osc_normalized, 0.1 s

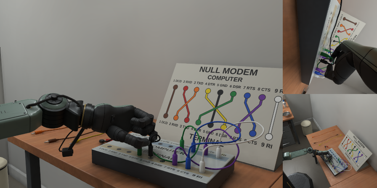R 194 -543 91, -61 -74 -28, 76 -64 4, 2, tips 23 42 128, 24 74 130, 8 52 90, -14 49 79. Base. Camera -465 -399 326, 97 -17 -17, -17 -99 0

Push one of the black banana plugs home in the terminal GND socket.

[0.000, 0.000, 0.000, 0.000, 0.000, 0.000, 1.00, 0.003, 0.038, -0.019, 0.009, -0.034, -0.010, 0.000, 0.001, -0.016, 0.000, 0.006, -0.014, 0.000, 0.000, 0.000]
